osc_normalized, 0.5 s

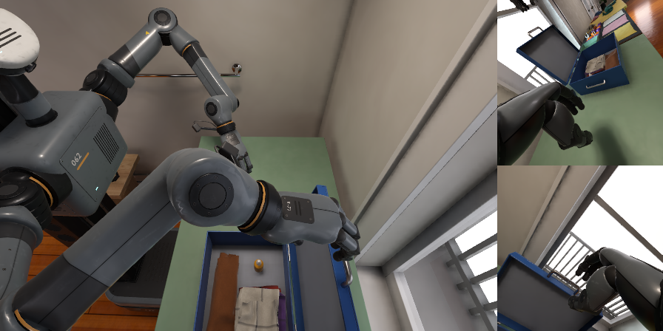R 676 -280 456, 26 1 -97, 97 1 26, 40, tips 17 19 123, 26 75 125, 6 75 124, -15 75 121. L 498 91 171, 6 -7 -100, -54 84 -9, 44, tips 16 -16 124, 26 -77 125, 6 -77 125, -15 -77 121. Base. Camera 585 -450 825, -5 65 -76, 100 5 -2

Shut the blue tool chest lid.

[0.000, 0.000, 0.000, 0.000, 0.000, 0.000, 0.16, 0.000, 0.000, 0.000, 0.000, 0.000, 0.000, 0.000, 0.000, 0.000, 0.000, 0.000, 0.000, 0.000, -0.001, 0.062, 0.000, 0.000, 0.000, 0.07, 0.000, 0.000, 0.000, 0.000, 0.000, 0.000, 0.000, 0.000, 0.000, 0.000, 0.000, 0.000, 0.000, 0.000, 0.000]
